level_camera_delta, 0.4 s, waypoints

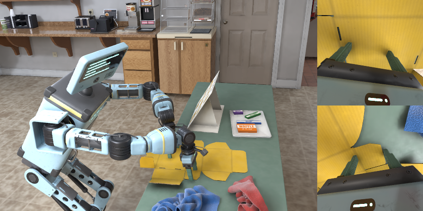R 123 937 1299, 16 99 -1, -32 4 -95, 73. L 37 936 1507, 14 99 -6, -41 0 -91, 100. Base. Camera 952, -2 40 92, 100 5 0

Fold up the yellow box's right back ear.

R503479515503500500499 L499510499501500500501 B500500500
